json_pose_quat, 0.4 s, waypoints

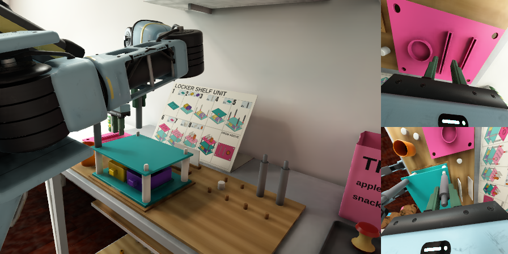R 507 45 230, 0 0 -100, 100 -2 0, 21. L 560 239 73, 0 0 -100, 2 100 0, 32. Base. Camera -61 -621 417, 76 58 -29, 62 -78 5
{"right": {"position": [0.507, 0.045, 0.230], "rotation": [0.000, -0.713, -0.701, 0.001], "gripper": 0.021}, "left": {"position": [0.560, 0.239, 0.073], "rotation": [0.001, 0.011, 1.000, 0.000], "gripper": 0.032}, "base": [0.000, 0.000, 0.000]}

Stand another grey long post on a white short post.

{"right": {"position": [0.508, 0.051, 0.224], "rotation": [0.001, -0.714, -0.700, -0.002], "gripper": 0.012}, "left": {"position": [0.561, 0.239, 0.074]}}
